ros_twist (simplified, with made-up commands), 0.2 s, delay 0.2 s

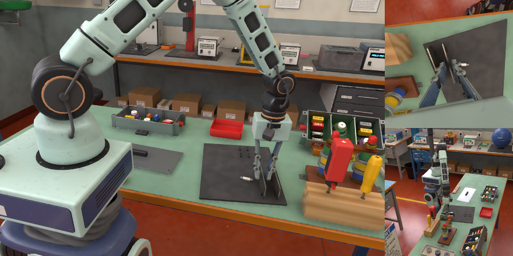R 310 -420 61, 0 0 -100, -16 99 0, 20. Base. Camera -426 -371 555, 87 20 -45, 24 -97 3

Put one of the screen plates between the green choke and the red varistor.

twist: {linear: {x: 0.000, y: 0.000, z: 0.000}, angular: {x: 0.00, y: 0.00, z: 0.00}}
gripper: {position: 0.000}
cmd_vel: {linear: {x: 0.000, y: 0.000}, angular: {z: 0.00}}
